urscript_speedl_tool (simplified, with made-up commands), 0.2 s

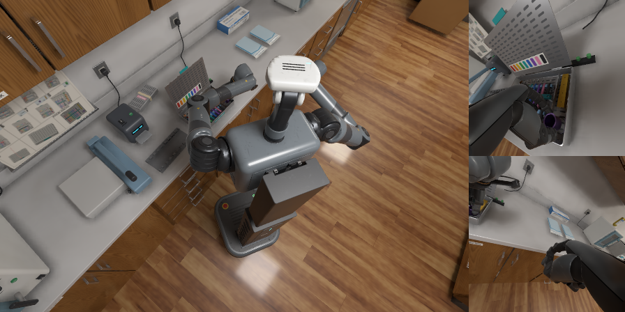R 351 947 901, 0 100 0, -35 0 94, 0, tips 35 77 94, 29 110 121, 6 40 64, -13 37 60. L 3 1066 897, 13 99 -2, 99 -12 9, 13, tips 16 -26 124, 25 -65 125, 6 -45 63, -14 -43 56. Base. Camera 1121, 4 90 44, 100 -4 0

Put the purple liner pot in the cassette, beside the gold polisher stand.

right: speedl(in_tool([0.000, 0.000, 0.000, 0.00, 0.00, 0.00]), a=5)
right: rq_move(255)
right: set_thumb([0.000, 0.000, 0.000])
right: set_index([0.000, 0.000, 0.000])
right: set_middle([0.000, 0.000, 0.000])
right: set_ring([0.000, 0.000, 0.000])
left: speedl(in_tool([0.001, 0.005, 0.008, 0.00, 0.00, 0.00]), a=5)
left: rq_move(255)
left: set_thumb([0.000, 0.000, 0.000])
left: set_index([0.000, 0.000, 0.000])
left: set_middle([0.000, 0.000, 0.000])
left: set_ring([0.000, 0.000, 0.000])
set_base([0.000, 0.000, 0.00])
